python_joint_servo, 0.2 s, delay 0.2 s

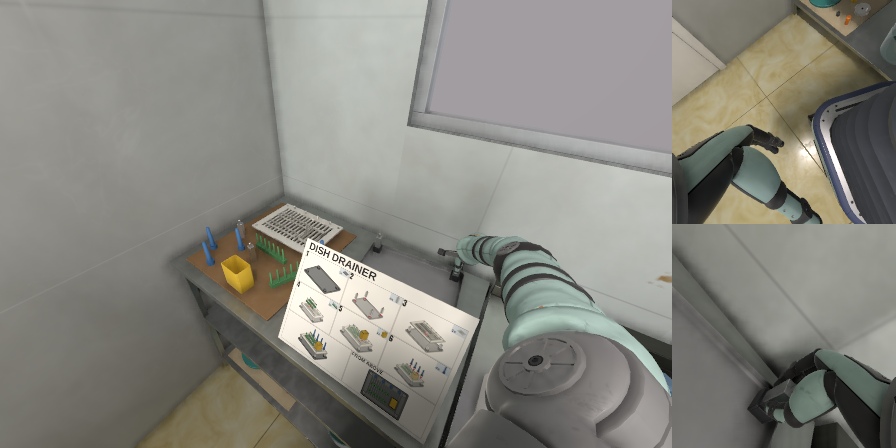R joints 38 69 -89 30 106 -23 54, 368 -764 850, 2 0 -100, 43 -90 1, 16, tips 13 24 104, 18 52 105, 3 53 105. L joints -11 12 -7 46 43 -45 21, 86 275 538, -56 -40 -73, -67 -29 68, 81, tips 13 10 103, 18 -89 104, 3 -90 105. Torso joints 357. Base. Head -34 35. Camera 79 -52 1504, 66 -46 -59, -57 -82 2
right.servo_j([0.659, 1.204, -1.551, 0.530, 1.846, -0.395, 0.940])
right.gripper.move(0.016)
right.move_thumb(0.013, 0.024, 0.104)
right.move_index(0.018, 0.052, 0.105)
right.move_middle(0.003, 0.053, 0.105)
left.servo_j([-0.186, 0.203, -0.123, 0.804, 0.743, -0.782, 0.364])
left.gripper.move(0.081)
left.move_thumb(0.013, 0.010, 0.103)
left.move_index(0.018, -0.089, 0.104)
left.move_middle(0.003, -0.090, 0.105)
torso.move(0.357)
base.move(0.000, 0.000, 0.000)
head.move(-0.601, 0.607)

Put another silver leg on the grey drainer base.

right.servo_j([0.659, 1.203, -1.552, 0.529, 1.845, -0.395, 0.941])
right.gripper.move(0.022)
right.move_thumb(0.013, 0.021, 0.105)
right.move_index(0.018, 0.055, 0.106)
right.move_middle(0.003, 0.056, 0.105)
